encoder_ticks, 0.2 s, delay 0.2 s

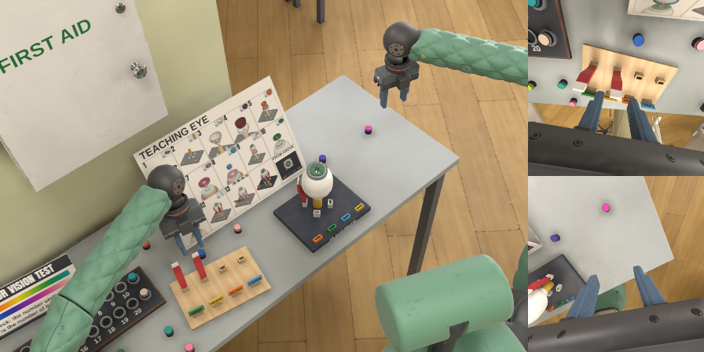R joints 124 52 -112 100 -69 92 -135, 765 -324 241, 0 0 -100, -1 -100 0, 51. L joints 107 65 -96 117 115 -103 -119, 611 338 153, -28 -4 -96, 11 -99 1, 35. Torso joints 485. Base. Camera -231 373 1418, 60 -18 -78, -38 -92 -8
3463,2641,769,3188,1261,3092,508,51,3263,2783,957,3375,3351,879,691,35,485,0,0,2048

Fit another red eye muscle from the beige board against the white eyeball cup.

3463,2641,768,3188,1261,3092,508,51,3232,2790,951,3390,3311,908,689,35,485,0,0,2048
